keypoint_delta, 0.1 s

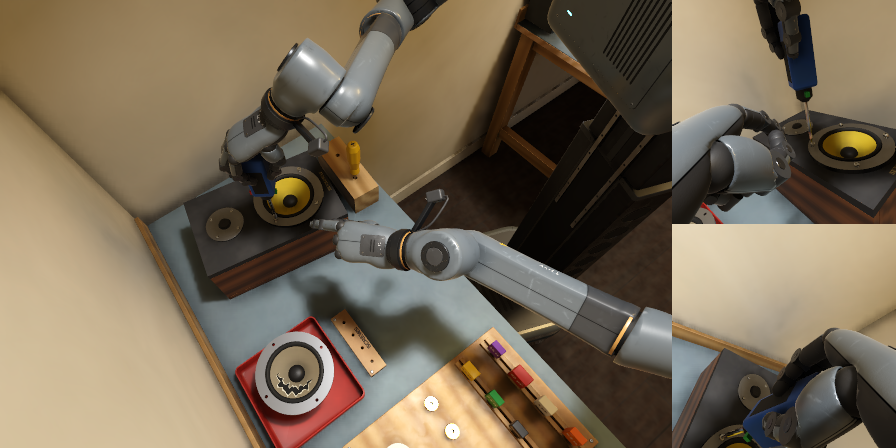R -178 577 420, -5 100 9, -98 -3 -18, 25, tips 20 31 123, 25 64 123, 6 82 125, -15 78 121. L -38 691 355, -28 84 46, 95 30 2, 0, tips 35 -78 94, 30 -110 121, 6 -40 65, -13 -38 59. Base. Camera 928, -7 87 48, 100 9 0

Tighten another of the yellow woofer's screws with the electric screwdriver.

R499499501485499498515500504t499528489i500494499m500482495r500495499 L501500500t500500500i500499499m500500500r500500500 B500500500
